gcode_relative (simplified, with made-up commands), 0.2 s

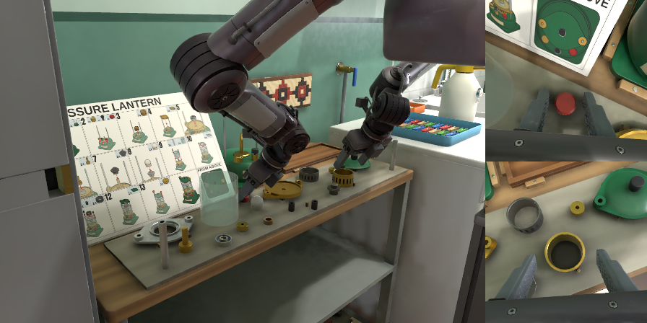R 324 -133 79, 56 -16 -81, -28 -96 1, 72. L 445 147 27, 55 22 -81, 36 -93 -1, 41. Base. Camera -243 740 433, 72 -61 -33, -65 -76 0

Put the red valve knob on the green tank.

T2 G91 G1 X0.4 Y0.6 Z-0.7 A0.0 B0.0 C0.0 S21.6
